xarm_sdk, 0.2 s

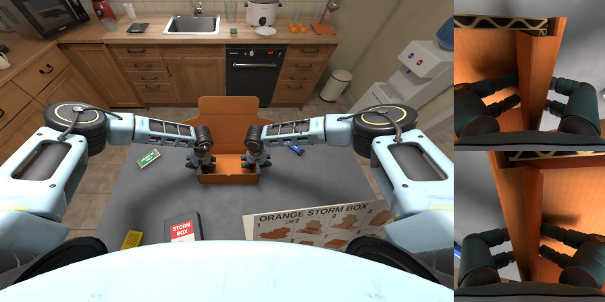R 450 -141 26, 1 -19 -98, 0 98 -19, 15, tips 19 -10 106, 19 21 108, -19 22 107, -19 -9 105. L 444 125 26, -1 19 -98, 0 98 19, 15, tips 19 10 107, 19 -21 107, -19 -21 107, -19 9 107. Base. Head 0 57. Camera 129 -1 660, 54 0 -84, 0 -100 0
right.set_servo_cartesian([449.9, -141.2, 26.3, -169.0, 0.4, 179.8])
right.set_gripper_position(113)
right.move_thumb(18.7, -9.6, 106.1)
right.move_index(18.6, 21.5, 107.8)
right.move_middle(-18.6, 21.5, 107.1)
right.move_ring(-18.6, -8.8, 105.0)
left.set_servo_cartesian([443.6, 125.3, 25.8, 169.1, -0.3, -179.8])
left.set_gripper_position(110)
left.move_thumb(18.6, 9.6, 107.0)
left.move_index(18.6, -21.1, 107.0)
left.move_middle(-18.6, -21.2, 107.2)
left.move_ring(-18.6, 8.9, 106.8)
base.move(0.0, 0.0, 0.0)
head.move(0.0, 57.3)

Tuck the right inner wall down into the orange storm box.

right.set_servo_cartesian([439.7, -138.3, 90.7, -174.5, 0.3, 179.8])
right.set_gripper_position(362)
right.move_thumb(18.7, -27.6, 111.1)
right.move_index(18.6, 37.6, 119.4)
right.move_middle(-18.6, 37.7, 120.7)
right.move_ring(-18.6, -27.1, 110.8)
left.set_servo_cartesian([435.4, 125.2, 90.3, 174.6, -0.4, -179.8])
left.set_gripper_position(364)
left.move_thumb(18.6, 28.0, 110.8)
left.move_index(18.6, -37.4, 120.4)
left.move_middle(-18.6, -38.4, 120.7)
left.move_ring(-18.6, 26.9, 110.8)
base.move(-0.1, 0.2, 0.0)
